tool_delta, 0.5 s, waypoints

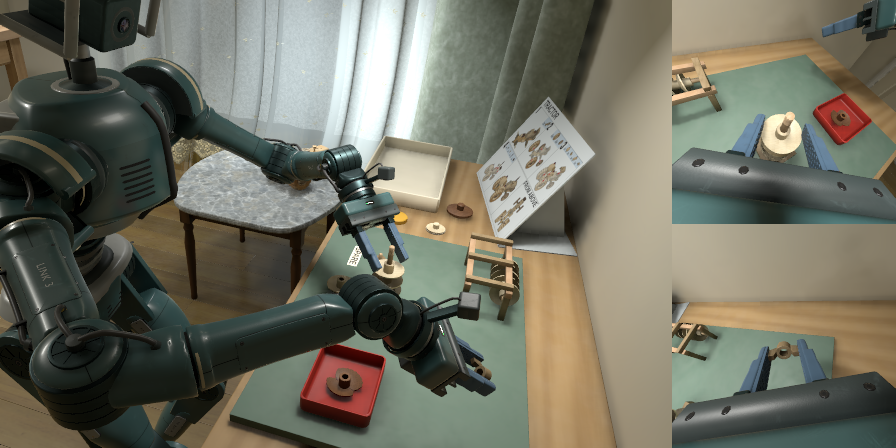R 229 515 496, 78 61 14, 11 9 -99, 37. L 135 535 778, 45 58 -68, -83 -1 -55, 52. Base. Camera 1527, 4 51 86, 100 -7 0

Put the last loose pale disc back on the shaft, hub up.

R500501500500500500490 L497500490500500500510 B500500500
